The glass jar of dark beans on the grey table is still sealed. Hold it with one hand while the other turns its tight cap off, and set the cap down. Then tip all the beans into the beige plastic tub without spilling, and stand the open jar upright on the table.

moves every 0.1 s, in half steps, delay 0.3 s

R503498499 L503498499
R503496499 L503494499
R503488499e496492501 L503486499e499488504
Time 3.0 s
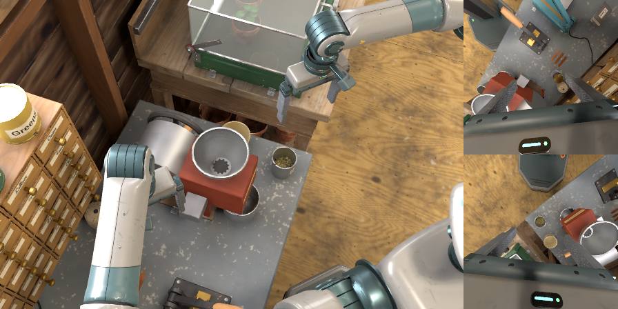C563 R547746408500600500410500457128e631681425 L458749338500600500410500457128e463688253

R504474499e497478501 L504474499e499476504
R505460498e497464501 L504460499e499462504
R505450498e498456499 L505450498e499452504
R503440497e496450499 L503440499e501444504
R503436499e496446499 L503436499e502442505
R503438499e496448499 L503436499e501442504
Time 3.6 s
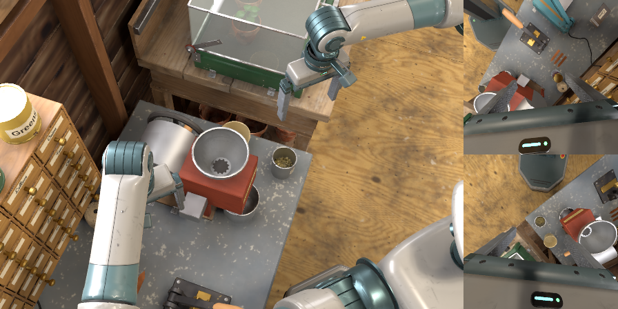C563 R547741408500600500410500457128e631676425 L458745338500600500410500457128e463683253

R503444499e496450499 L503442499e501446504
R503450499e496454501 L503448499e499450504
R503450499e496454501 L503450499e499450504
R503448499e496452501 L503448497e499448504
R503446499e496450501 L503446497e499446504
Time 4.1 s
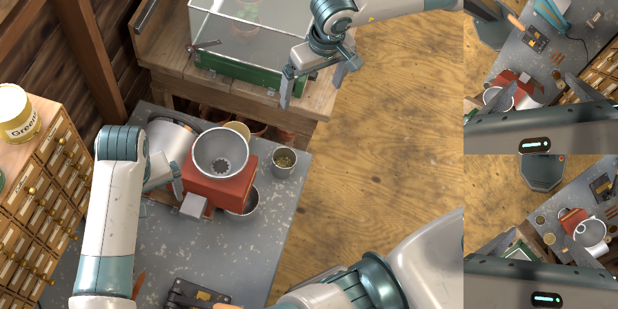C563 R547728408500600500410500457128e631663425 L458731338500600500410500457128e464670253

R504446499e496450501 L505444498e499446504
R504446499e497450501 L504446499e499446504
R504448499e497450501 L504446499e499448504
R503446499e496450499 L503446499e499446504
R503448499e496452501 L503448499e499448504
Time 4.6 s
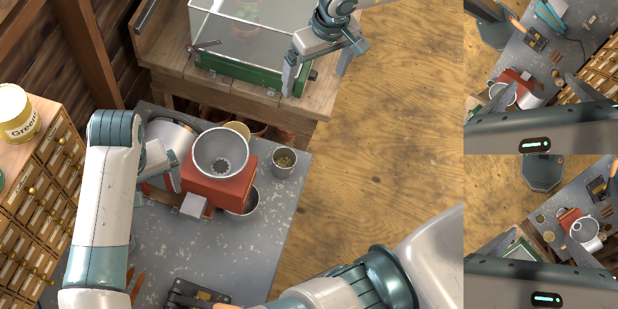C563 R547715408500600500410500457128e631652425 L458719338500600500410500457128e464659253

R503446499e496452501 L503446499e499448504
R504448499e496452501 L504446499e499448504
R504448499e496452501 L504446499e499448504
R504452499e496452501 L504452499e499450504
R503458497e495456502 L503458499e497454503
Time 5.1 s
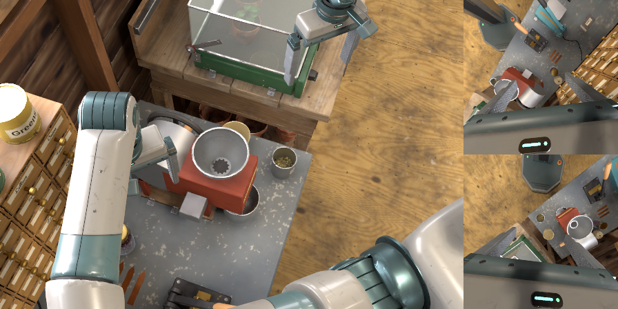C563 R547705408500600500410500457128e631640425 L458708338500600500410500457128e464647253

R503470497e495468502 L503470497e495466502
hold
hold
hold
hold
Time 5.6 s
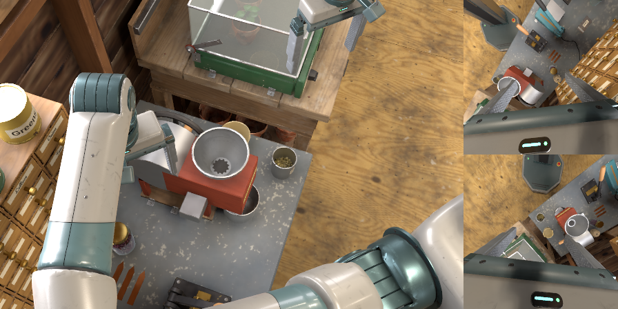C563 R547696408500600500410500457128e631631425 L458699338500600500410500457128e463638253

R504496499
hold
L503498499500500500496
L503506499501504503500
L500516500502510505497
L497532501506518508500
L494548500506526513496
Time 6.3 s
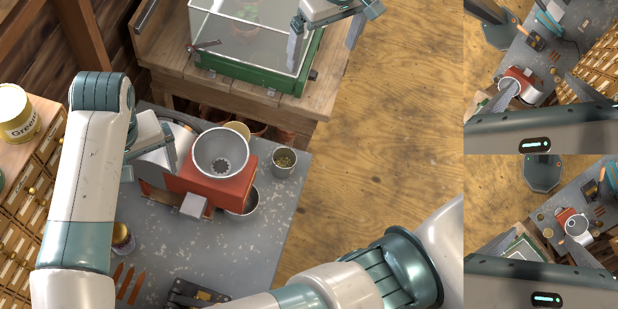C563 R547696408500600500410500457128e631631425 L458700338500600500410500457124e463639253

L487576500506540519500
L483600500506554525496
L480620502507566530500
L478626501503572533497
L482620504500570532500e479620482
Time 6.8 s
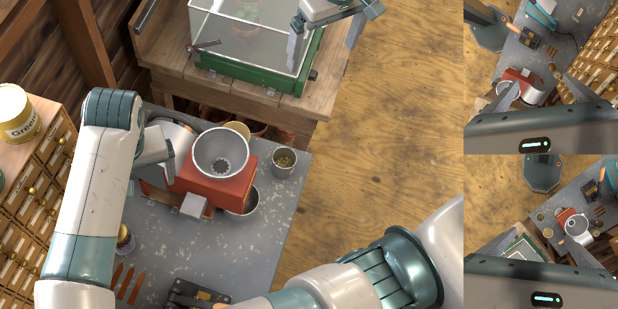C563 R547696408500600500410500457128e631631425 L455713338490599505402491480113e459651250

L483606505498566531500e498542487
L486596504495564532496e507492486
L485604499489570537500e504486495
L483620500485580542497e496512505
L480632502481586548500e488544511
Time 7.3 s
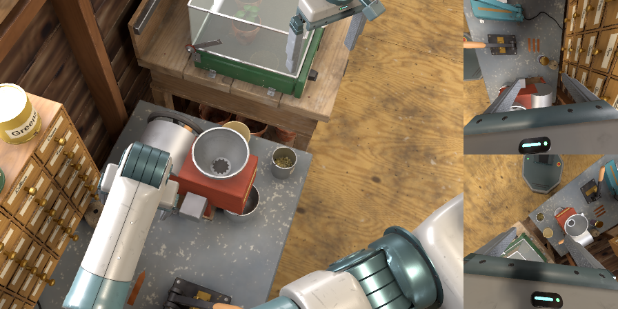C563 R546696408500600500410500457128e631631425 L450738339473595515408470527106e456669245

L480636503480586552496
L482634504476582557500
L483634505472578562500
L483632505469574565500
L483632507467570569500
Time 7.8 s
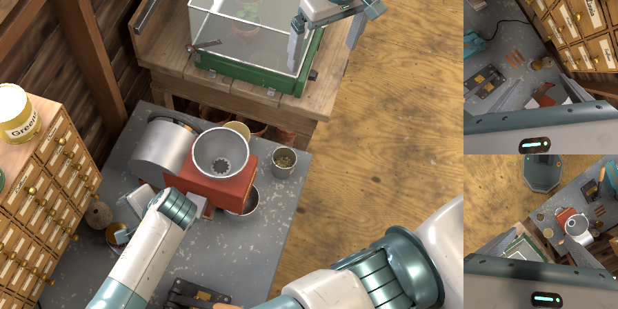C563 R547696408500600500410500457128e631631425 L446766340455585526456453577099e454680247

L483632507464564572500
L483632507462560573500
L478620509464550566500
L473608512471540553500
L469582517482524534500
